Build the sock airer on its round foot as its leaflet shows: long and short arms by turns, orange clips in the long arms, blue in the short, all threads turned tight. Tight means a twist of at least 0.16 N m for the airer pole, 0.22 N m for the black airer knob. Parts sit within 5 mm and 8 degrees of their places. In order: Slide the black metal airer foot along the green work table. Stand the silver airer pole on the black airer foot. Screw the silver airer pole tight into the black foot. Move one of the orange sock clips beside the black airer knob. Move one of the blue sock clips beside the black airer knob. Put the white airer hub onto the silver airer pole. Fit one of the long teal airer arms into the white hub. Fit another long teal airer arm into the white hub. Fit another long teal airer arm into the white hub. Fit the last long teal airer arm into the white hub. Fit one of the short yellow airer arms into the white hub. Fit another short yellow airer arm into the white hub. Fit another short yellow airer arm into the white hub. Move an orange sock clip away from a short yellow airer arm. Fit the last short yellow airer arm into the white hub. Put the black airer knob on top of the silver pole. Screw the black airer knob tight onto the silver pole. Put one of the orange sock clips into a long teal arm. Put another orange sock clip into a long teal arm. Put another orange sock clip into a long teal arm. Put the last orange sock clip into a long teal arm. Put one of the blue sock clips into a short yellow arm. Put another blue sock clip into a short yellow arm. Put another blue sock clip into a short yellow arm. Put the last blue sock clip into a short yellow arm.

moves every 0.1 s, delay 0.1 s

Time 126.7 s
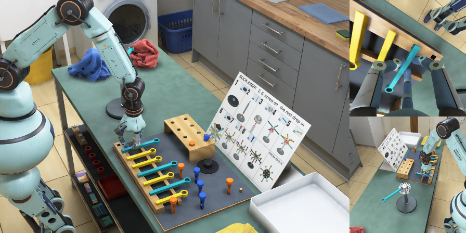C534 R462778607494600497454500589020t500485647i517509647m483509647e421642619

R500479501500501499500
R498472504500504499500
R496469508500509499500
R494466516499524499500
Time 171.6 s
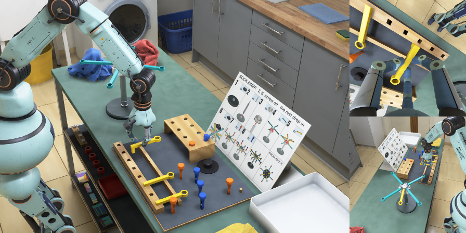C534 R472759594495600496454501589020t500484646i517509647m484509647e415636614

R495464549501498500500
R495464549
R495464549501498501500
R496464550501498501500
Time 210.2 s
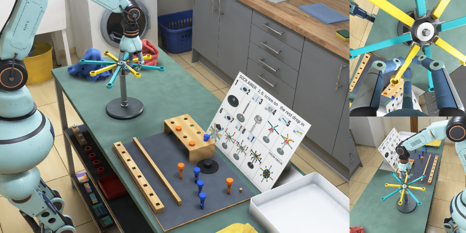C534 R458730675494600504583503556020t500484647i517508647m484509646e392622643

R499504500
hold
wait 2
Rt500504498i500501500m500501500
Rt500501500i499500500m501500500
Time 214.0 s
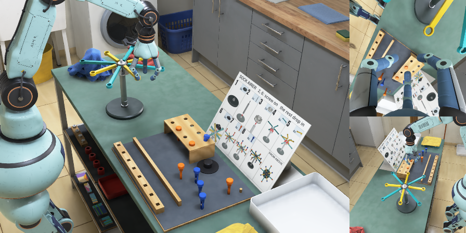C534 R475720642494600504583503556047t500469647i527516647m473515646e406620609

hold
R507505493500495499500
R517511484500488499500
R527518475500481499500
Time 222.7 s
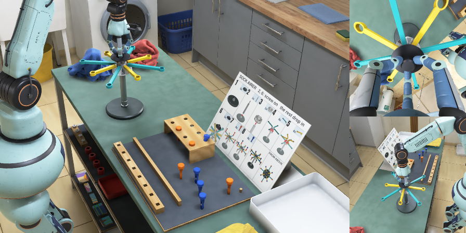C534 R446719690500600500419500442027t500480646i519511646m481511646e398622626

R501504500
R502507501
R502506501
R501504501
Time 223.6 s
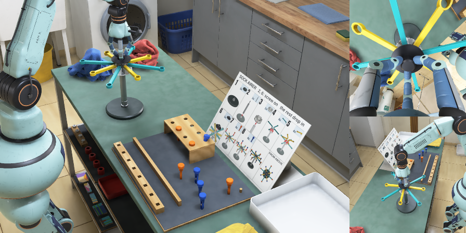C534 R447722690500600500419500442027t500480646i519511646m481511646e399623627

R499505500
R499505500
R500505500
R500506500
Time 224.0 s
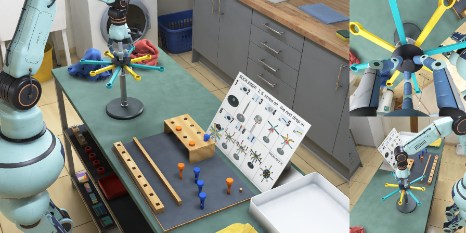C534 R447724690500600500419500442027t500480646i519511646m481511646e399624627

R500505500
R500500500t500525486i470482479m528482480
Ri469482479m529482480
hold
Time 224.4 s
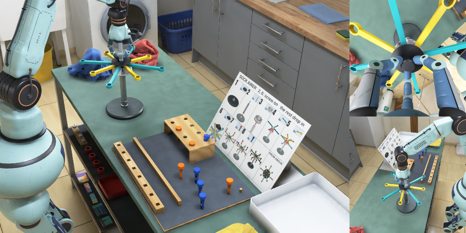C534 R447724690500600500419500442027t500480646i519511646m481511646e400624627

Ri469482478
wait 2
R500500501500508500500t500521489i474484483m524484484
R500500501499518500500t500517492i478487488m519487489
R500500500499532500500t500515493i481489490m516488491
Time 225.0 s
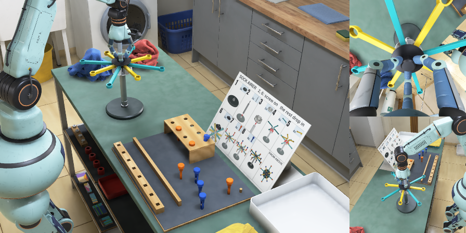C534 R447724690500600500414500449027t500480646i519510646m482511646e400624627

R500500500500546500500t500513494i483490491m514489492
R500500500500552500500
R500500500500552500500i482490491
R500501501500553500500t501515493i481490490m515489491
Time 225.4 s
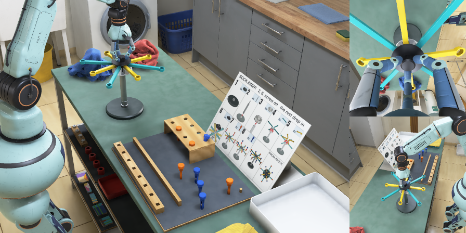C534 R447724690500600500401501514028t500479646i520510646m481511646e400624628

R500501501500554500500i480490490
R500500500500554500500t501515494i481491491m514489492
R500500500500552500500t501514494
R500501501500552500500t501514494i482491491m513489492
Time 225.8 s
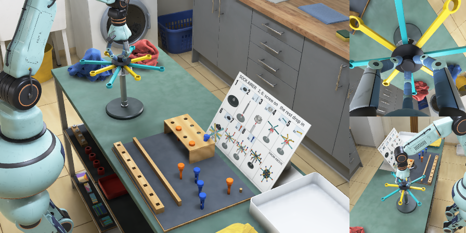C534 R447724690501600499442501581028t500479646i520510646m481511646e399624628

R500501501500553500500t501514494
R500500501500553500500t501514494m513490493
R500500501501553500500t501514494
R500501501501553500500t501514494i483492492
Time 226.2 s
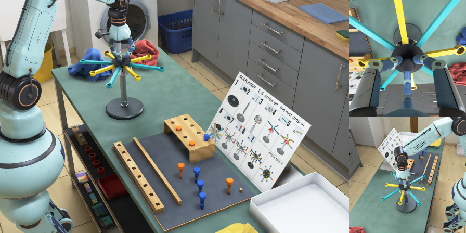C534 R446724690501600499518501598028t500478647i519510646m481511646e400624628

R500501500500553500500
R500500501500554500500
R500500501500553500500
R501501500500553500500
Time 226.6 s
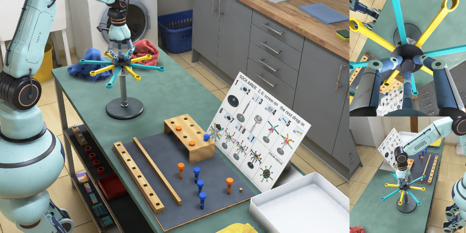C534 R446724690501600500583500555028t500478647i519511646m480510646e399624628

R501501500500553500500
R500500501500553500500
R500501501500554500500
R500501500500553500500
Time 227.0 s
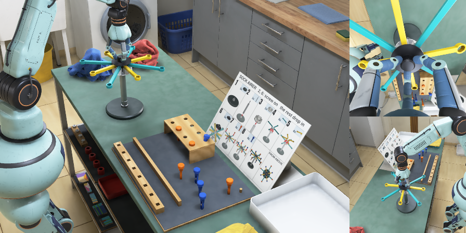C534 R446725690500600499598500478028t500479646i519511646m480511646e400624628

R500500500500552500500
R500501500500553500500
R500501500500553500500
R500500500500554500500
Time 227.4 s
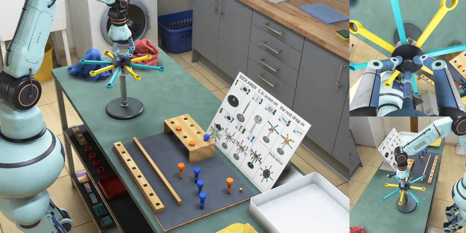C534 R446725690500600500552500415028t500479646i519511646m480511646e400624628

R500500500500553500500
R500501500500552500500
R500501500499549500500
R500500501499531500500
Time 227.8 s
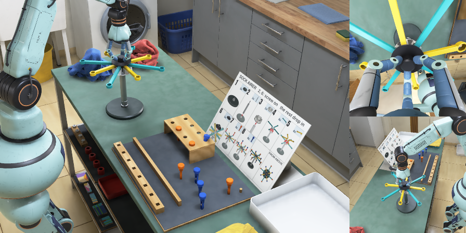C534 R447725690500600500476500403028t500479646i519511646m480511646e400624627

Rt501514494i484490492
Rt501512495i487491493m512491494
Rt501510496i488492494m510492495
R500501500t500507497i491495496m507494496
R500501500500498500500t500503499i497498499m502498499
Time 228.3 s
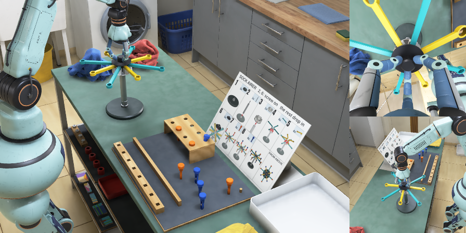C534 R447725690500600500459500409028t500479646i520511646m480511646e400624628

R500501500500496500500t500499500i501500500m499500500
R500501500500493500500t500497500i502501500m498501500
R500501500500490500500t500495500i504502500m496502500
R500500500500481500500t500494500i505502500m495503500
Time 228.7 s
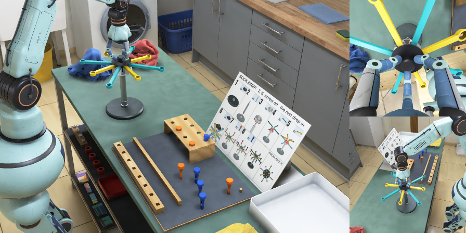C534 R447725690501600500466500406033t500476647i521512647m478512646e400624628

R500500500500471500500i504502500
R500500500500459500500t500498500i502501500m499501501
R500500500500449500500
R500500500500445500500
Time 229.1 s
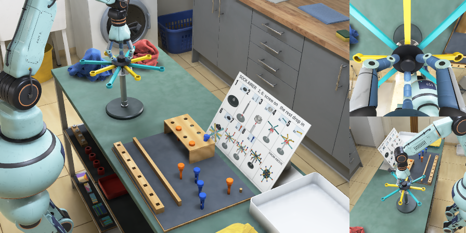C534 R447725690501600499516499401042t500471647i525514647m474514647e400624628

R500500500500444500500m501500500
R500500500500444500500
R500500500500444501500
R500500500500444501500
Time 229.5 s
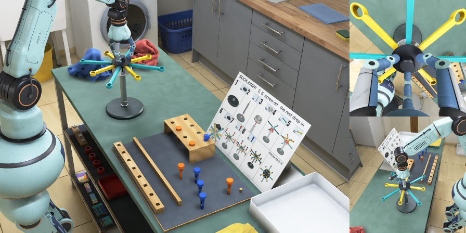C534 R446725690501600499585499447042t500471647i525514647m475514647e400624628

R500500500501444500500
R500500500501445500500
R500500500500444500500
R500500500500444500500
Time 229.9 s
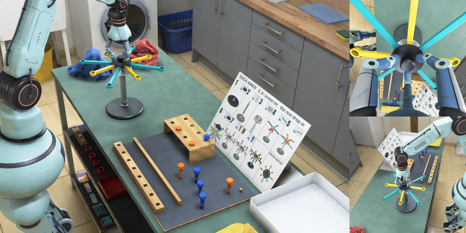C534 R446725690500600500596500529042t500471647i525514647m475514647e400624628

R500500500500444500500
R500500500500444500500
R500500500500444500500
R500500500500444500500
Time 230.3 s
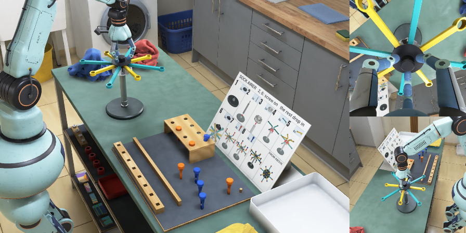C534 R446725690500600500542500591042t500471647i525514647m475514647e400624628

R500500500500444500500
R500500500500444500500
R500500500500444500500
R500500500500443500500
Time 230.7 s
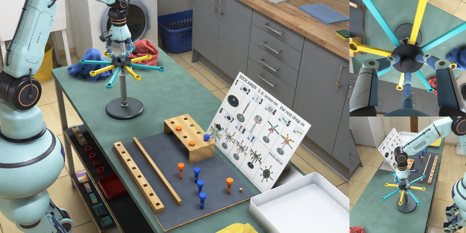C534 R446725690500600500459500591042t500471647i525514647m475514647e400624628

R500500500500444500500
R500500500501445500500
R500500500501444500500
R500500500500445499500
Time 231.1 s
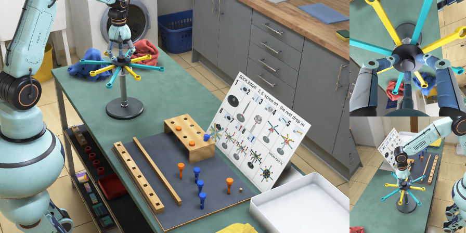C534 R447725690500600500404500529042t500471647i525514647m475514647e400624628

R500500500500445499500
R500500500500444500500
R500500500500448500500
R500500500500468500500
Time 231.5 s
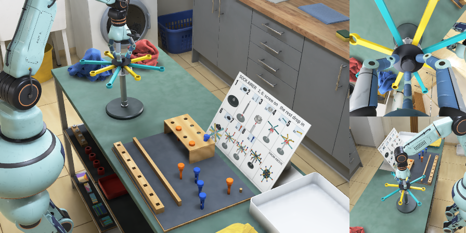C534 R447725690500600500415500448042t500471647i525514647m475514647e400624628

R500500500500489500500
hold
hold
R500500500500502500500t500505500i495498500m505497500
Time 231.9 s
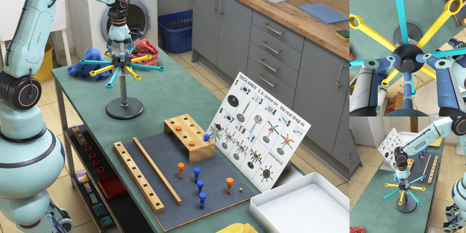C534 R447725690500600500426500433042t500471647i525514647m475514647e400624628

R500500500500505500500
R500500500500509500500t500505500i495497500m505497500
R500500500500515500500t500505500i495497500m505497500
R500500500500530500500t500505500i498499500m501500500
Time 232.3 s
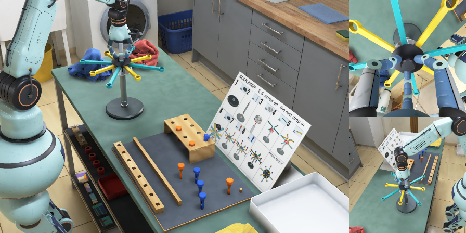C534 R447725690500600500419500441032t500476647i521512647m479512647e400624628

R500500500500545500500t500501500i498499499m502498499
R500500500500552500500t500505497i491496496m508494496
R500500500500554500500t500510495i485493492m514490492
R500500500500555500500t500513494i481491491m517489491
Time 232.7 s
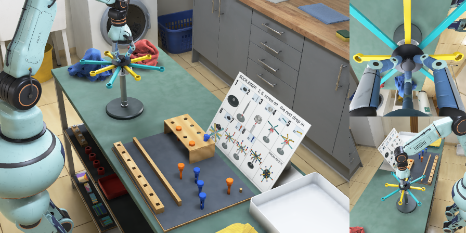C534 R447725690500600500400500504029t500478647i520511647m481512647e400624628

R500500500500554500500i482492491
R500500500500554500500
R500499500500554501500
R500499500500554501500
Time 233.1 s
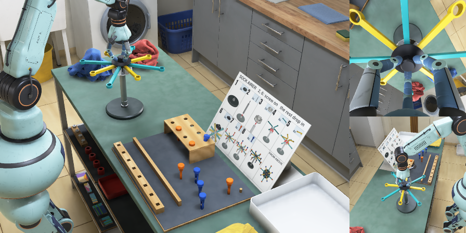C534 R447725690501600500436500577027t500479646i520510646m482511646e400624628

R500500500500553500500
R500500500500554500500
R500499500500555500500
R500499500500554500500
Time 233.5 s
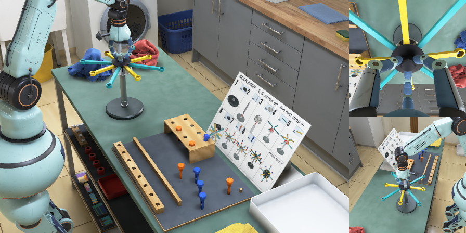C534 R447725690500600500512500599027t500478646i520510646m482511646e400624628

R500500501500553500500
R500500501500554501500i482493492m515489492
R500499500500554501500
R500500500500554500500
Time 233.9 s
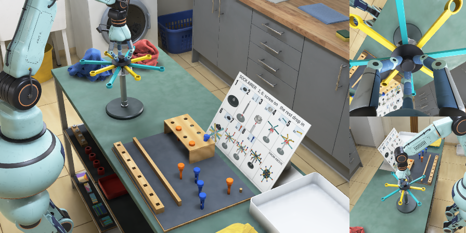C534 R447725690500600500580500560027t500478646i519510646m481511646e400624628

R500500500500554500500
R500499500500554500500
R500500500500554500500
R500500500500554500500
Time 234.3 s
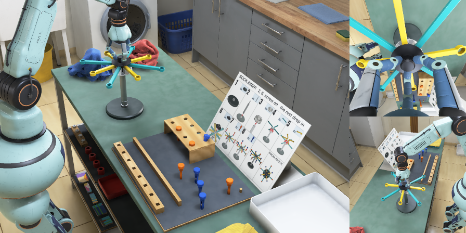C534 R446725690500600500598500482027t500478646i519510646m481510646e400624628

R500499500500554500500
R500500500500554500500
R500500500500553500500
R500499500500554500500
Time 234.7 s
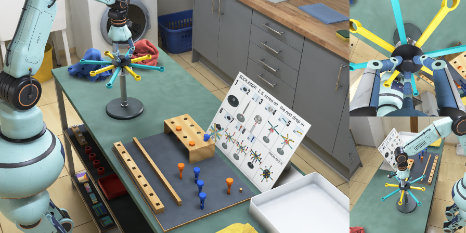C534 R446725690500600500553500415027t500478646i519511646m481510646e400624628

R500500500500554500500
R500500500500554500500
R500499500500550500500
R500499500499531500500
